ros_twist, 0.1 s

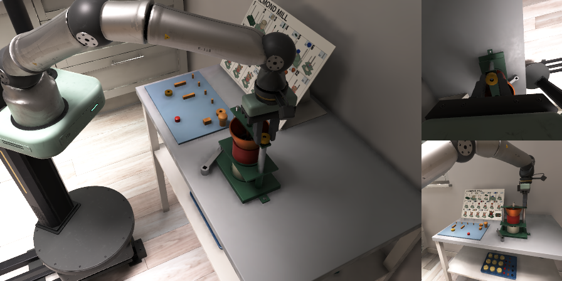R 716 21 207, 0 0 -100, -77 -63 0, 26. Camera 821 -591 806, -26 66 -71, 93 36 -1

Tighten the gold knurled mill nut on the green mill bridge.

twist: {linear: {x: 0.000, y: 0.000, z: 0.000}, angular: {x: 0.00, y: 0.00, z: -2.03}}
gripper: {position: 0.000}
